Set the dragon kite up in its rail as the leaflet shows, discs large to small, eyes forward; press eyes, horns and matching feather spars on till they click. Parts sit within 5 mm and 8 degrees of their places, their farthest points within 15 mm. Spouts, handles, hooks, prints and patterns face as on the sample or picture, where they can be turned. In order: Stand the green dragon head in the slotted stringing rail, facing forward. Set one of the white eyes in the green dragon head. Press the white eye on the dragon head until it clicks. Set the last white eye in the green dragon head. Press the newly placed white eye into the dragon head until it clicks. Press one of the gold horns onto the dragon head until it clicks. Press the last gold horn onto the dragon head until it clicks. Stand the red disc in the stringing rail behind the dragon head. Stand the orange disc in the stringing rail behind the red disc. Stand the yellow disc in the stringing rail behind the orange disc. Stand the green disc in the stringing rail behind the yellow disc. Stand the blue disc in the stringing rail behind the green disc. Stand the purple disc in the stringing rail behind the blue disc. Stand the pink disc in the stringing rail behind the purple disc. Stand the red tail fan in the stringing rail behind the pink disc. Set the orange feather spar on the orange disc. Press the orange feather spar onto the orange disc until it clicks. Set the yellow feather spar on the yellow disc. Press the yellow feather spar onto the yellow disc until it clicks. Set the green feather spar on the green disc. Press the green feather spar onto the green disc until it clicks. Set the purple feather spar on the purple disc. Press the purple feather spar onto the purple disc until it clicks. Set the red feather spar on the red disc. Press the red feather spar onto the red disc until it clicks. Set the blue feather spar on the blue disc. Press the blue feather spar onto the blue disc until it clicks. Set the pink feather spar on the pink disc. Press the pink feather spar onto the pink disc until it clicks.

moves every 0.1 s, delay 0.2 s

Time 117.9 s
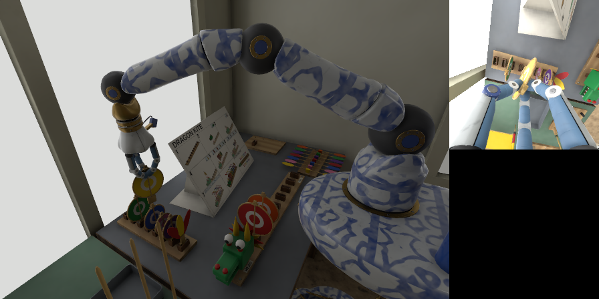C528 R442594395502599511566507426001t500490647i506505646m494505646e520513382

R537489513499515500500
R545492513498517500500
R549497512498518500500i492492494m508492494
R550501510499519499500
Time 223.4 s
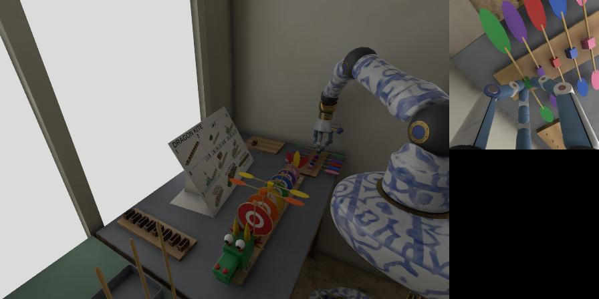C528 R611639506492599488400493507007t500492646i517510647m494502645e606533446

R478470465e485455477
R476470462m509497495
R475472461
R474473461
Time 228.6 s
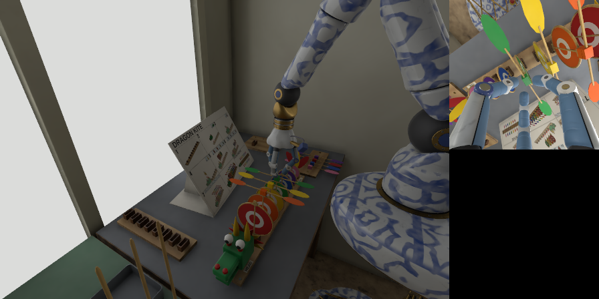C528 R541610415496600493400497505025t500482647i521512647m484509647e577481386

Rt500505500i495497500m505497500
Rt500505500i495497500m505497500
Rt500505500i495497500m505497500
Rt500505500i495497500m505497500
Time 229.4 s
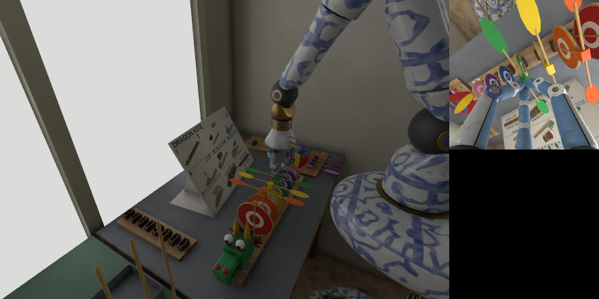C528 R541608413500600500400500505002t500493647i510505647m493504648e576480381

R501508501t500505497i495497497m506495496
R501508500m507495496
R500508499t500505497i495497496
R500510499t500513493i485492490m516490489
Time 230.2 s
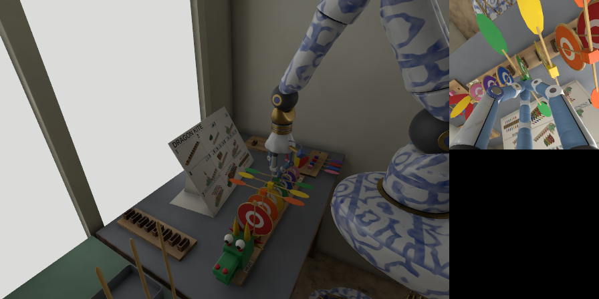C528 R541612414499600500400499505000t500496646i506504646m496505646e574481382

R499500501t500540461i456475439m543472437
hold
hold
hold
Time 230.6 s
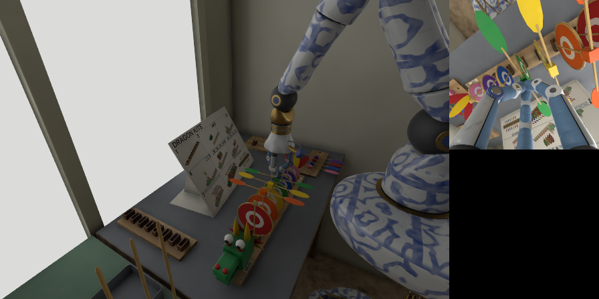C528 R540612414499600500400499504000t500497645i506503645m497505645e574481382

R501499501
R503496501499500499500t500531472i461478455m537475453
R502491501t500507491i484492485m514489484
R501487501t500482500i511507500m486505500
R503487504t500477502i517512502m480510502
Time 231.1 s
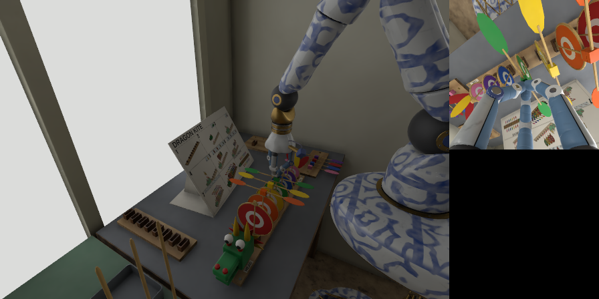C528 R541611414500600500400500504000t500497645i507503645m497505645e574481382

R508489510
R516491520t500490502
R525492529i504502501m496502501
R531495535i501500500
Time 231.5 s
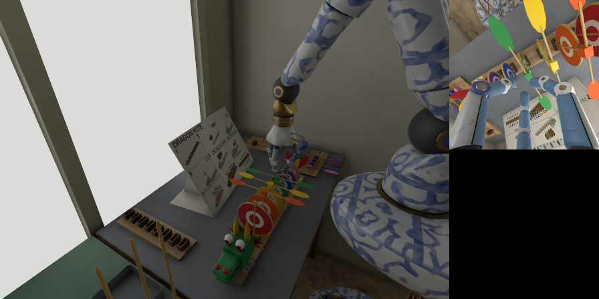C528 R543606416500600499400500504030t500476646i519512646m482512646e579479381

R535498539499501500500t500501500
R535501540499501501500i499499500
R536502541499500501500m500499500
R535504541499500501500
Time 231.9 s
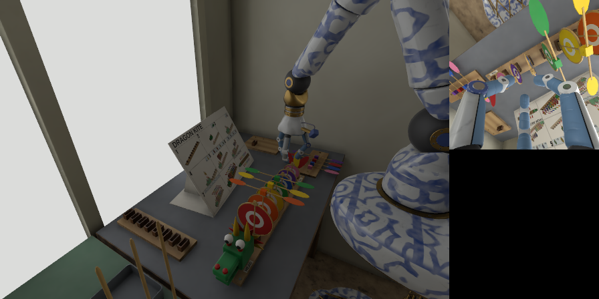C528 R555604430499600498400499505037t500473646i523514647m478514647e584478387

R535506540498501500500m501499500
R534507540498501500500
R533508541
R533510542499500501500
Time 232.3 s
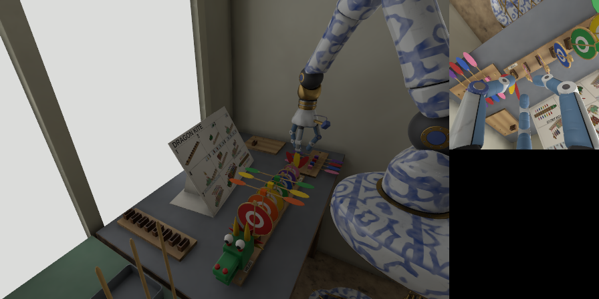C528 R570605448498600495400498506035t500474646i522513647m478513647e587482399

R532512541e506519533
R531514541499501501500
R530516541499501501500
R529519541
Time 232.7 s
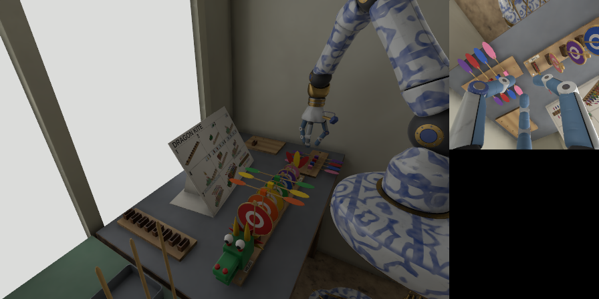C528 R584610465496600493400497506035t500474646i522513647m479513647e590489413

R528521540500500501500
R526524539499500501500
R523527538499501501500
R518529533499501501500
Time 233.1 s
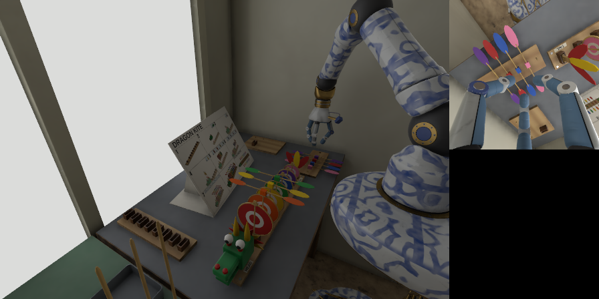C528 R597618483494599491400495507035t500474646i522513647m479513647e596501428

R514530527
R509526518
R504520510
R502516505
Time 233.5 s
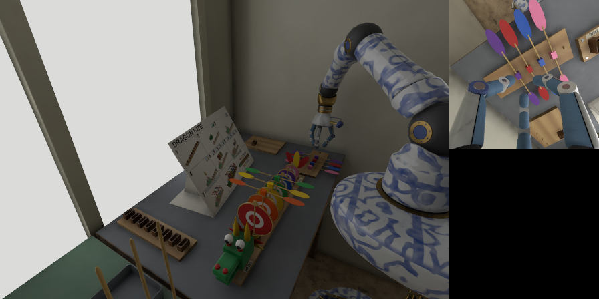C528 R605630497493599488400494507035t500474646i522513647m479513647e602518440

R501513503
R500508501500500500500
hold
hold
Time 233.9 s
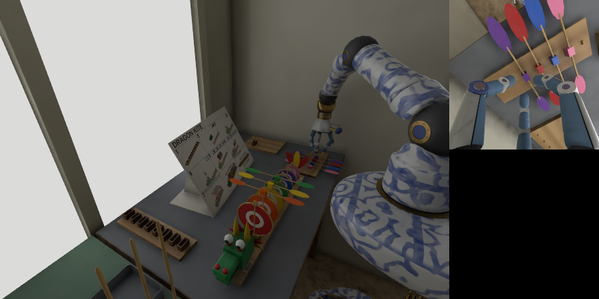C528 R607638500493599488400494508035t500474646i522513647m479513647e603525444

hold
R500506500500500501500
R500512500
R501513500
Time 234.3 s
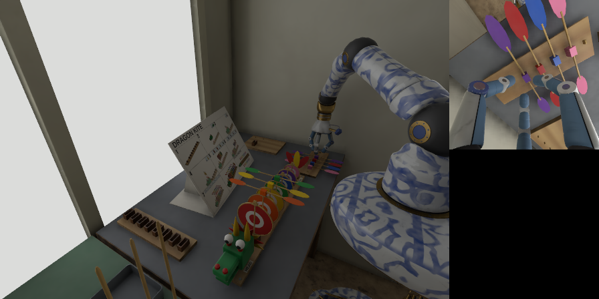C528 R607638500493599488400494508035t500474646i522513647m479513647e603526444

R501511500
R500506499
R500502500
hold
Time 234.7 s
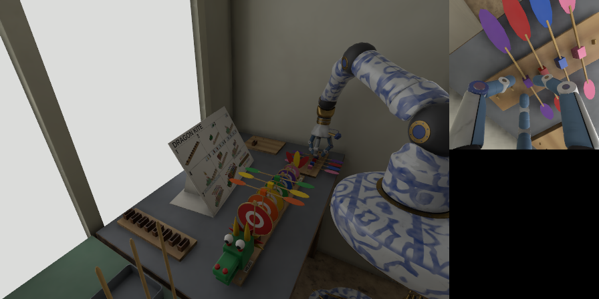C528 R607644500492599488401493508035t500474646i522513647m479513647e604529445

Rt500502501i497498500m503498500
Rt500504501i495497500m505497500
Rt500505500
Rt500506500i495497500m505497500
Rt500506500i495497500m505497500
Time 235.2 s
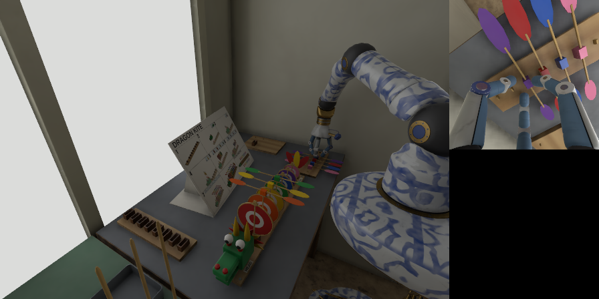C528 R607644500492599488401493508028t500477647i519511647m482511647e604530445

Rt500506500i499499500m505497500
Rt500506499i500500499m505497499
Rt500506499m505497499
Rt500505500m505497500
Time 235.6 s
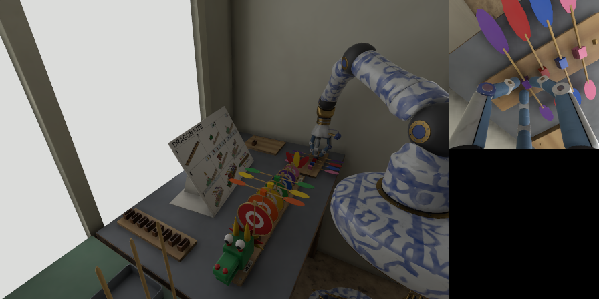C528 R607644500492599488401493508018t500484647i517510648m487508647e604530445

Rt500505500m502498500
Rt500505500m499500500
Rt500503500m499501499
Rt500502498i495497498m507497497
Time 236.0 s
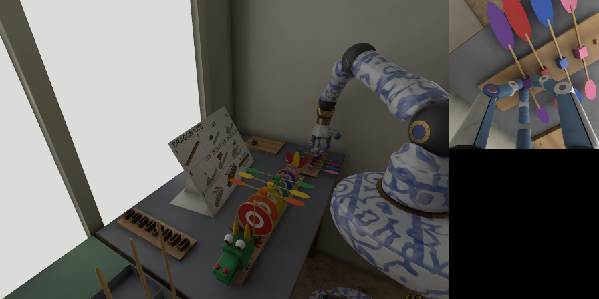C528 R607644500492599488401493508012t500490647i518511647m490505647e604530445

Rt500505497i490494496m511494495
Rt500506496i488493494m512494494
Rm509496495
hold
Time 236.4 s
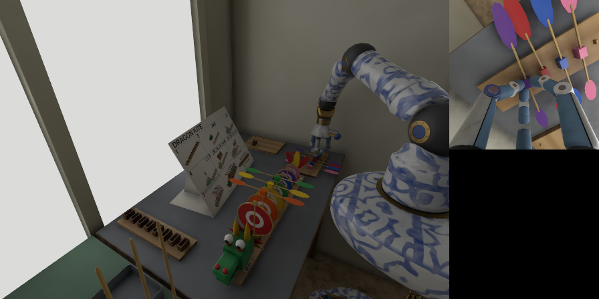C528 R607644500492599488401493508008t500492646i517510647m492503646e604530445

Rm509497496
hold
R500499499
R500494499e495496498
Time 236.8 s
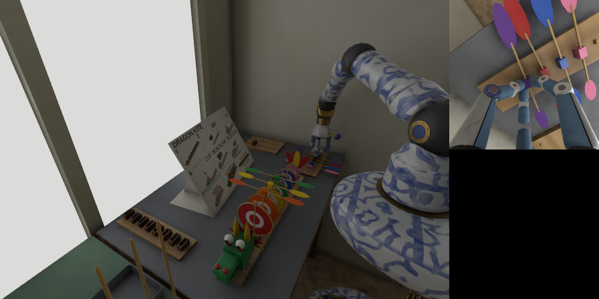C528 R607644500492599488401493508008t500492646i517510646m492503646e604530445

R499488499
R496484496
R493482492
R487476484i489494495m510498495
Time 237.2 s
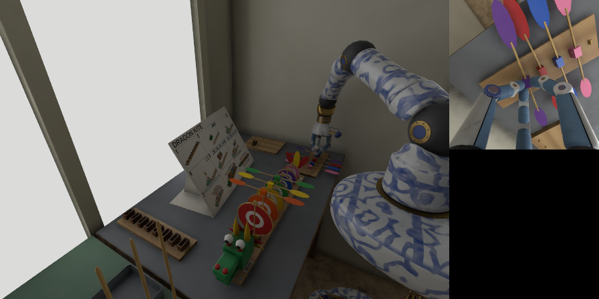C528 R606641500492599488401493508008t500492646i517510646m492503646e603528444

R481470477500500500500
R477468471
R475467468i487493494m511497494
R473468466t501505497
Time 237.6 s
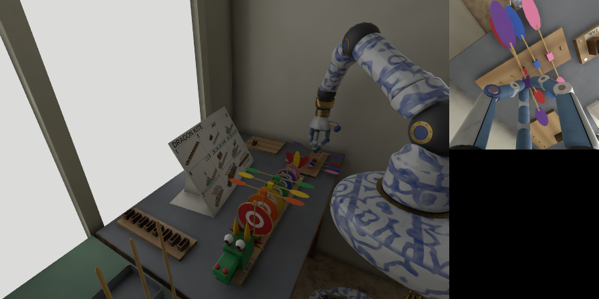C528 R600630492492599489401493508008t500492646i517509647m493504646e599516439

R473469465499499500500t501505497m511498494
R474471464t501505497i488494494
R473473463
R472476463
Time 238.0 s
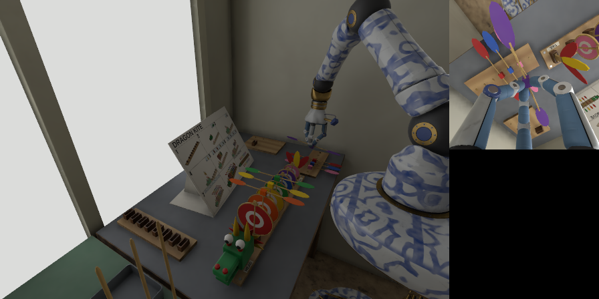C528 R589616477492599489400493507007t500492645i518509647m493503646e594500426

R470478461
R470483462499499500500
R469488462
R469495464
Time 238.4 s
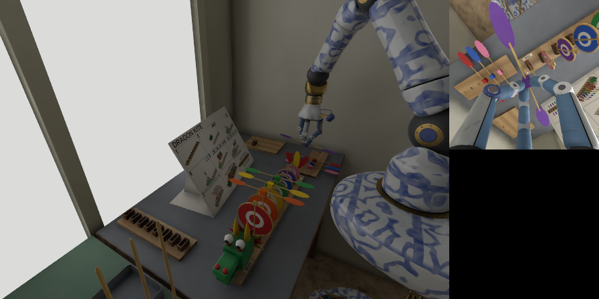C528 R577606461492599489400493507007t500493645i518509647m493504646e590488412

R471500467t501503499i489495495m508499496
R474506472t501502499i490496495m507500497
R477510476t501502499e488501492
R482513482t501502499i489495495e488503497
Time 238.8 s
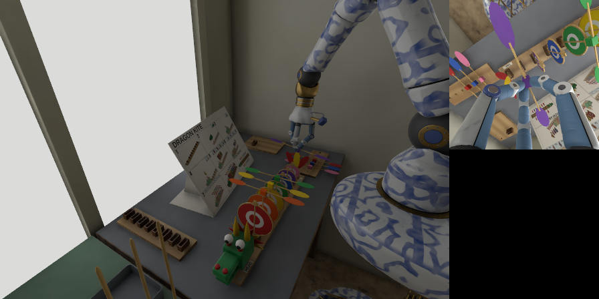C528 R564605446493599489400493506008t500492645i518509647m493504646e588483402

R489513488500499501500t501503499e491504502
R494513493
R497511497
R498507499
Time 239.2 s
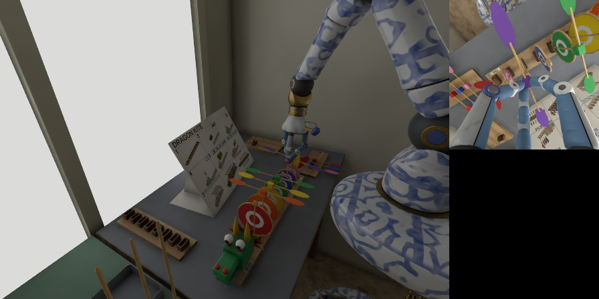C528 R558610439492599488400493505008t500492646i518509646m493504646e583483400

hold
hold
hold
R499499501502498497500
R497500501503496493500
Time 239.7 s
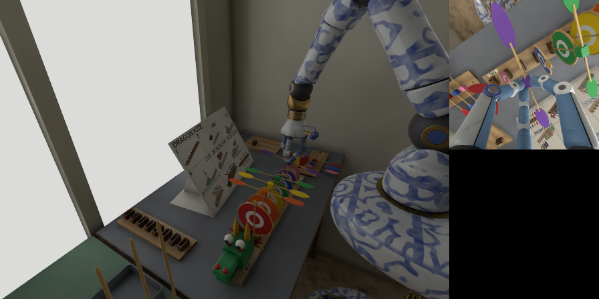C528 R557613439492599488400493505008t500492646i518509646m493504646e581485402

R496500500504494491500
R496500500505493490500
R497500500505493491500
R497500500504495493500
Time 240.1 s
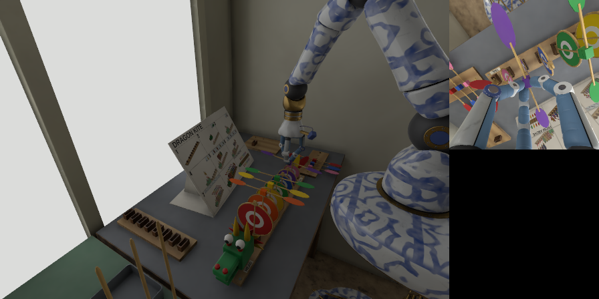C528 R556613439501600492400501499008t500492646i518509646m493504646e577485399

R498500500502497496500
hold
hold
R500505500e500506500
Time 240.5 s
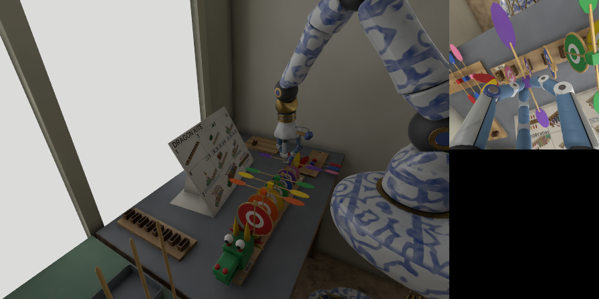C528 R555613439511599498401511492008t500492646i518509646m493504646e572487395

R500511500
R500512500
R500510500
hold
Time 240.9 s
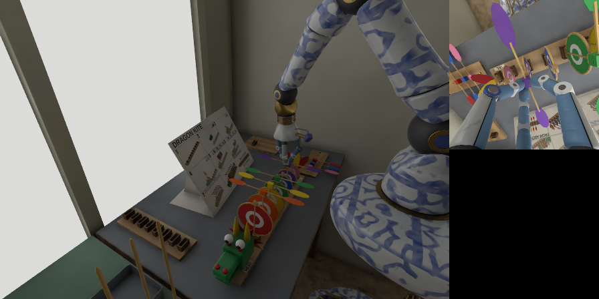C528 R555615439511599498401511492008t500492646i518509646m493504646e571489396

hold
hold
R500501500
Rt501502499i491496496m506500498
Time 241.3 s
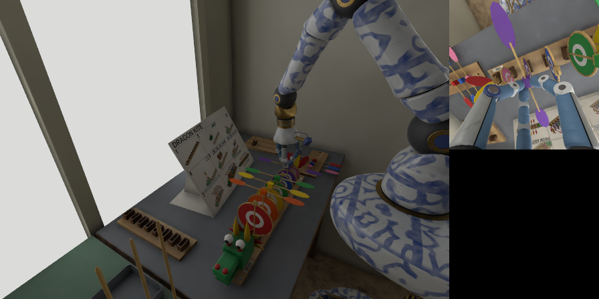C528 R555618439511599498401511492008t500492646i518509646m493504646e570490397

Rt500501500i497499499m502500499
Rt500499500i501500500m499500500
Rt500498500i501501500m499501500
Rt500498500i501501500m498501500
Rt500497500i502501500m498502500
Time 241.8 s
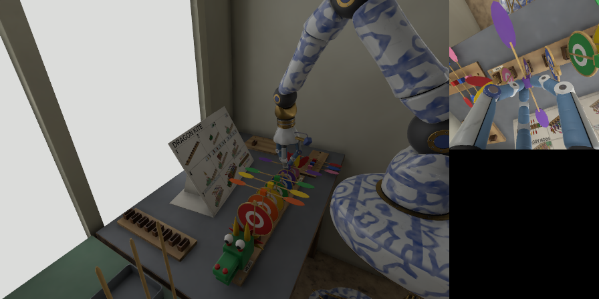C528 R555618439511599498401511492010t500491646i519510647m492504646e570490397

Rt500493500i505503500m494504500
Rt500488500i508505500m489507500
Rt500489500i505504500
Ri501502500m493504501
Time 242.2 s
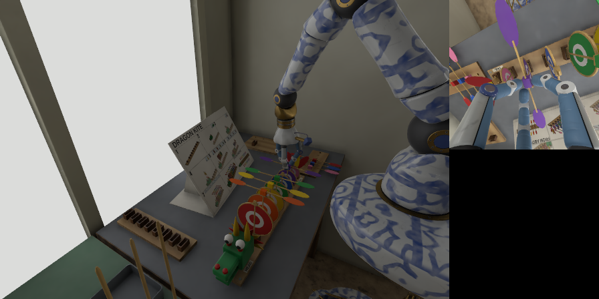C528 R555618439511599498401511492019t500486646i522512647m488507646e570490397

R500498500i498499500
R500493500i497498500
R500489500t500502500i498499500m502499500
R500489498500500503500t500504501i496498500m505498500
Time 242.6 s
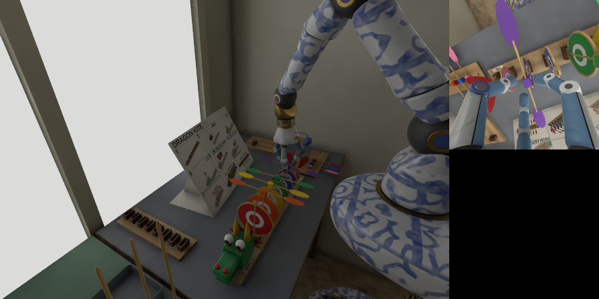C528 R555617439511599498401511492034t500477646i524514647m480511647e570490397

R501493495501500506500i496498500
R501494495502500508500t500504500i496498500m505497500
R501495495502500507500t500506500i496497500m505497500
R501497497501500504500t500506500i496497500m505497500
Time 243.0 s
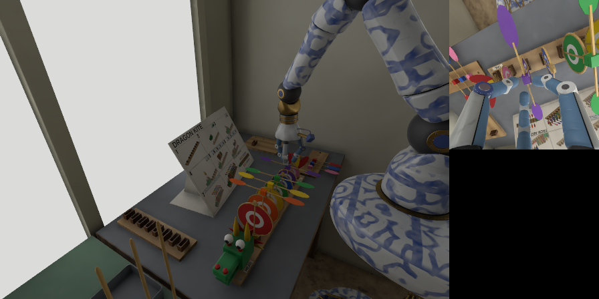C528 R555614438506600499400506492026t500480647i521512647m484510647e574486395

R500499499500500502500t500505500i496497500m505497500
Rt500506500i495498500m505497500
R500500500t500505500i495498500m505497500
Rt500505500i495498500m505497500
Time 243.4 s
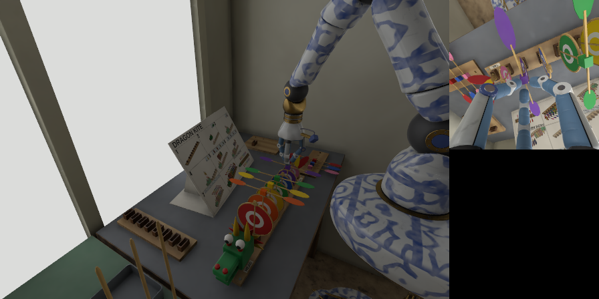C528 R555612437500600500400500492013t500487647i516509647m489506647e579484394

Rt500506500i495497500m505497500
R500502500i495497500
R501506500i495497500m503498499
R501510500t500503499i495497500
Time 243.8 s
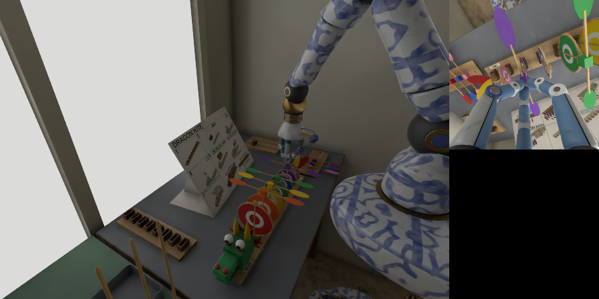C528 R555613437500600500400500492002t500493648i511506647m494504648e579484394

R501512501i495497499
R501512500t500506497i495497497m506495496
R500517500t500520488i477487482m524484481
R500519500t500535472i461477457m540475456
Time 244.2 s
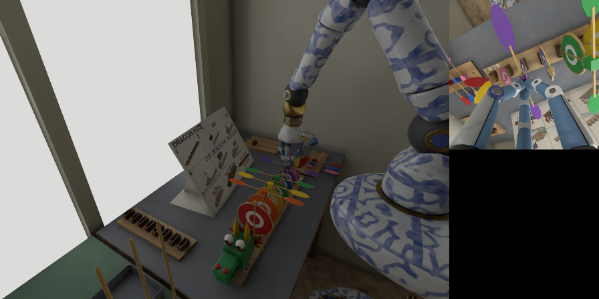C528 R556615437500600500400500492000t500494647i508505648m494505648e577485396

R499501501500500500500t500541459i455473435m545471434
Rm544471435
Rt500540460i456475437m543471436
hold
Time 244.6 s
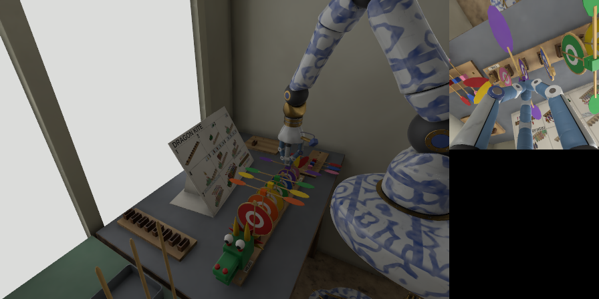C528 R555616437499600501400500492000t500497645i507504646m497506645e578485396

hold
R500498498499500499500t500539461m543471437
R500496496t500532470i461477451m539474450
R499491498t500509489i481489481m518487481
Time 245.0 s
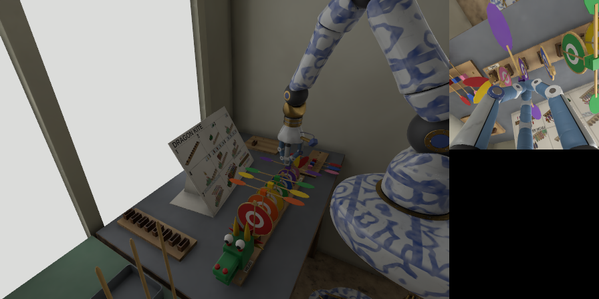C528 R555616437500600501400500492000t500498645i507504646m497506645e578485396

R500487500t500482500i508506498m488504499
R504485504t500476502i516512501m480510502
R508486509500499500500m480510504
R514487518500495500500t500489502i512507503m487506503
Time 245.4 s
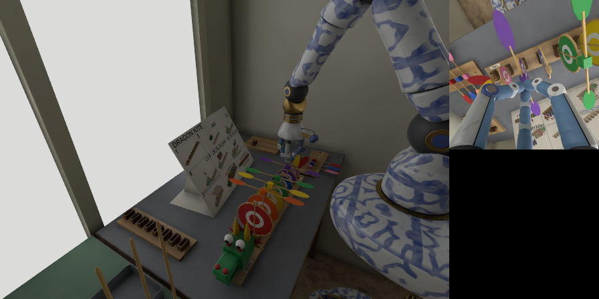C528 R555612437500600500400500492003t500490643i509504643m494506643e579484394

R520489526499491500500i505502501
R524493533499488500500i501500500
R527498537499485501500t500501500m500499500
R530503540499483501500
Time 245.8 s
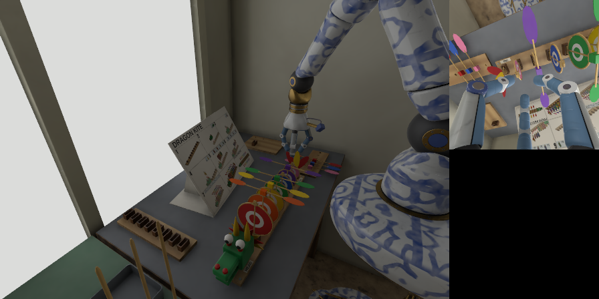C528 R562606445500600499401500483037t500473646i523514647m478514647e584482396

R532508541499482501500
R532513541500482500500i499499500
R532517540500482501500t500501501m500499500
R532521537500482501500
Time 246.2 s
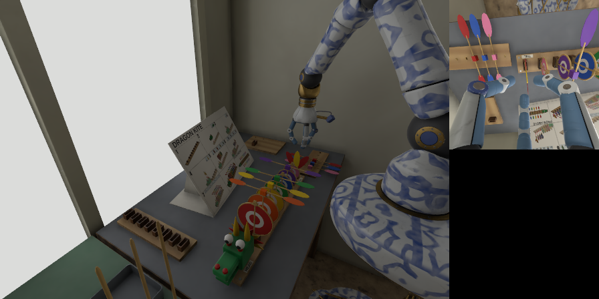C528 R575608462498600497409497459036t500474646i523514647m478513647e589486407

R532524536500482501500
R530527533500482501500
R529531530500481501500e516529532
R525533525500483502500e515530528
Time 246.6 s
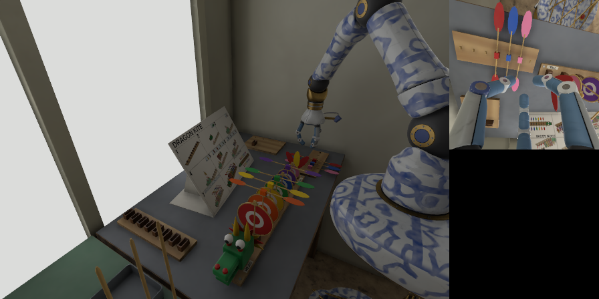C528 R588618478498600495423495436034t500475647i522513646m478513647e596496422

R519533519501486502500
R512526512501490501500
R506519506501493500500
R503515503
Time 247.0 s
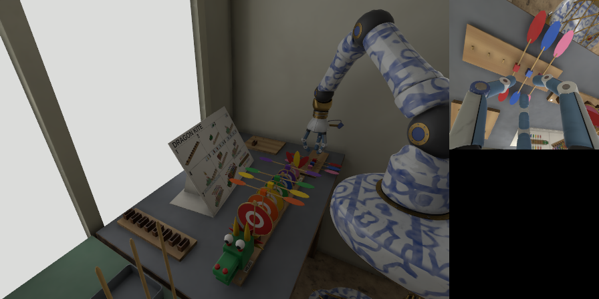C528 R598632488496600494440493420034t500475647i522513646m478512647e603509434

R501514501501499500500
R501509500
R500502500500500500500
hold
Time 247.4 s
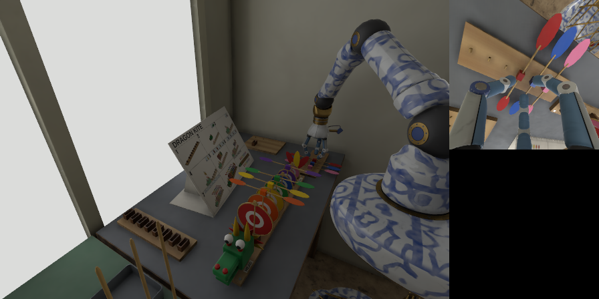C528 R599638489496600494444493417034t500475647i522513646m478512647e605514438

hold
R500507499
R500513499500501500500
R500514499
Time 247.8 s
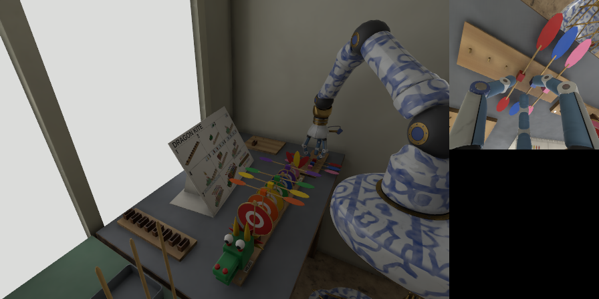C528 R599638489496600494444493418034t500475647i522513646m478512647e605515438

R500512500
R500507499
hold
hold
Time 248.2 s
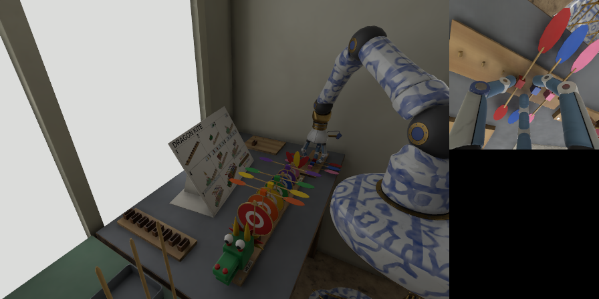C528 R599644489496600494443493418034t500475647i522513646m478512647e605518440

Rt500504500i498499500m503499500
Rt500506500i496498500m505498500
Rt500506500m505497500
Rt500506500i496497500m505497500
Rt500501499i496497500m505497500
